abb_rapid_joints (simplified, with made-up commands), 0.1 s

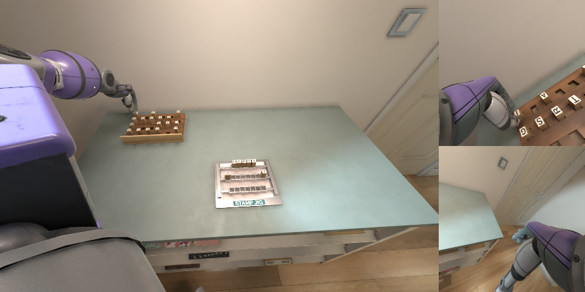R joints 19 121 17 131 86 -52 59, 441 -261 317, 0 0 -100, 100 0 0, 96, tips 15 -12 123, 21 106 124, 4 106 125, -13 107 122. L joints 101 92 -113 53 111 -24 7, 314 781 69, 0 0 -100, -64 -76 0, 10, tips 15 -29 124, 15 -65 126, 6 -44 74, -10 -40 66. Torso joints 424. Base. Head 46 47. Camera 144 57 525, 47 49 -74, 72 -69 0
T_ROB_R: MoveAbsJ [18.7,120.8,17.1,131.4,86.1,-52.3,59.4], v10, fine, tool0;
T_ROB_R: g_MoveTo 96.0;
T_ROB_R: Set_thumb [15.0,-12.0,123.1];
T_ROB_R: Set_index [21.1,105.6,124.2];
T_ROB_R: Set_middle [4.0,106.3,125.3];
T_ROB_R: Set_ring [-12.5,106.7,121.6];
T_ROB_L: MoveAbsJ [101.1,92.3,-112.7,52.8,110.8,-24.0,7.3], v10, fine, tool0;
T_ROB_L: g_MoveTo 10.3;
T_ROB_L: Set_thumb [15.1,-28.9,124.4];
T_ROB_L: Set_index [15.4,-64.5,125.8];
T_ROB_L: Set_middle [6.2,-43.8,74.0];
T_ROB_L: Set_ring [-9.8,-40.3,66.1];
Set_torso [424.1];
Set_base [0.0,0.0,0.0];
Set_head [46.1,47.4];

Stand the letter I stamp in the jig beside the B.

T_ROB_R: MoveAbsJ [18.6,120.9,17.2,131.3,86.1,-52.2,59.4], v10, fine, tool0;
T_ROB_L: MoveAbsJ [99.8,90.7,-114.2,51.1,115.3,-22.4,4.9], v80, fine, tool0;
T_ROB_L: g_MoveTo 10.0;
T_ROB_L: Set_thumb [15.0,-29.0,124.4];
T_ROB_L: Set_index [15.2,-64.5,125.8];
T_ROB_L: Set_middle [5.8,-43.3,73.6];
T_ROB_L: Set_ring [-9.8,-40.8,65.6];
Set_head [46.0,47.4];
